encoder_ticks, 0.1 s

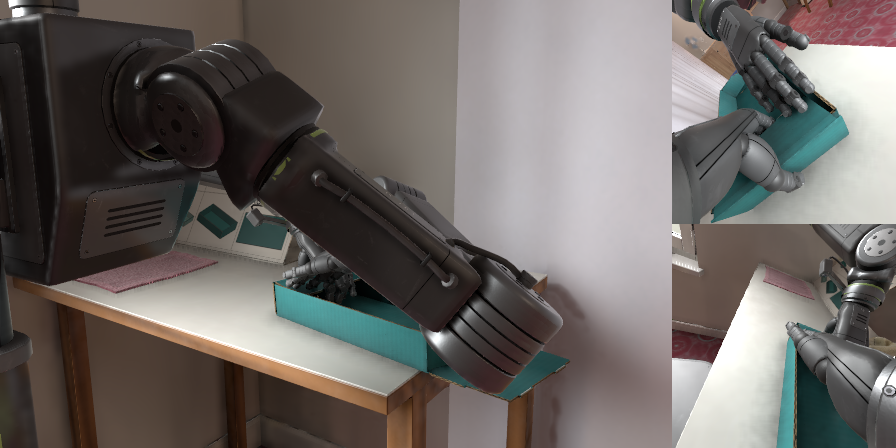R joints 19 50 -33 126 -102 70 171, 353 -117 780, -27 15 -95, 46 89 1, 25, tips 46 87 62, 22 121 82, 4 130 84, -15 122 81, -33 103 71. L joints 76 20 -96 86 100 -53 -45, 462 -45 757, 2 8 -100, 23 97 8, 43, tips 12 -10 104, 18 -67 105, 3 -65 105, -10 -62 102, -23 -87 86. Torso joints 620. Base. Camera -332 -597 1082, 82 53 -20, 54 -84 -1
2260,2620,1668,3478,883,2848,3995,25,46,87,62,22,121,82,4,130,84,-15,122,81,-33,103,71,2916,2270,954,3024,3187,1442,1539,43,12,-10,104,18,-67,105,3,-65,105,-10,-62,102,-23,-87,86,620,0,0,2048

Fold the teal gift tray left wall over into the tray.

2265,2616,1662,3472,880,2854,3998,25,47,87,62,22,121,82,2,128,86,-15,122,81,-33,103,71,2910,2269,956,3016,3190,1445,1529,45,12,-10,104,18,-69,105,3,-65,105,-10,-62,102,-23,-87,87,619,0,0,2048
